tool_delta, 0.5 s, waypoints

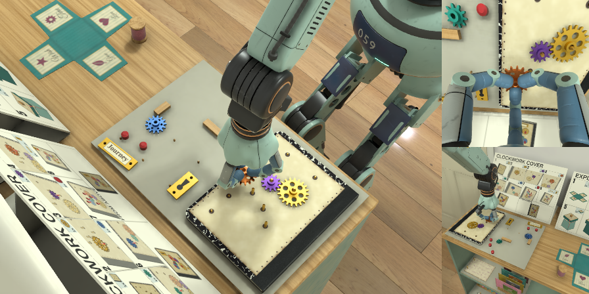R 65 853 461, -1 100 0, 34 0 -94, 9, tips 0 -12 132, 11 6 132, -10 6 132. Camera 1713, 3 86 51, 100 -3 0

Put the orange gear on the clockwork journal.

R511525506499500498491t500510493i486492489m514492489
